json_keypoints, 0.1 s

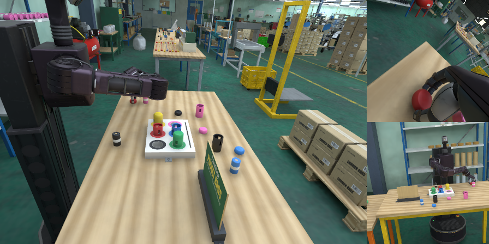R 295 227 878, 0 1 -100, 17 99 1, 37, tips 12 12 105, 20 61 106, 5 61 106, -8 34 55, -18 33 50. Base. Camera 254 -876 1343, 27 83 -48, 96 -27 7
{"arm": {"points": [295.0, 226.1, 998.2, 290.2, 198.9, 878.1, 299.8, 254.6, 878.4], "thumb": [12.5, 11.9, 104.7], "index": [19.9, 60.9, 105.7], "middle": [5.0, 61.1, 105.8], "ring": [-8.5, 34.2, 55.3], "little": [-18.2, 33.0, 49.7]}, "base": [0.0, 0.0, 0.000]}

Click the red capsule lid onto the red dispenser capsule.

{"arm": {"points": [295.1, 225.8, 998.0, 291.6, 206.9, 877.9, 298.4, 246.1, 878.2], "thumb": [13.5, 24.6, 102.7], "index": [19.3, 57.1, 104.6], "middle": [5.0, 55.5, 103.8], "ring": [-8.5, 34.2, 53.3], "little": [-17.9, 33.1, 49.0]}, "base": [-0.2, -0.1, 0.000]}
